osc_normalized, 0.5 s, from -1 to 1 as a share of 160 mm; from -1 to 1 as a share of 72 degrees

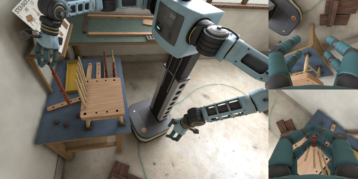R 701 -29 1186, 44 18 -88, 38 -92 0, 0, tips 19 -7 130, 19 6 131, -19 13 132, -19 -11 132. L 198 381 864, 15 -15 -98, 71 71 0, 50, tips 19 33 131, 19 -33 131, -19 -33 131, -19 33 131. Base. Camera 580 531 1595, -33 -54 -77, -90 43 9

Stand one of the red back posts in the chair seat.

[-0.269, 0.368, 0.001, 0.003, -0.001, 0.063, 1.00, 0.000, 0.000, 0.000, 0.000, 0.000, 0.000, 0.000, 0.000, 0.000, 0.000, 0.000, 0.000, 0.000, 0.000, 0.000, 0.000, 0.000, 0.000, 0.11, 0.000, 0.000, 0.000, 0.000, 0.000, 0.000, 0.000, 0.000, 0.000, 0.000, 0.000, 0.000, 0.000, 0.000, 0.000]
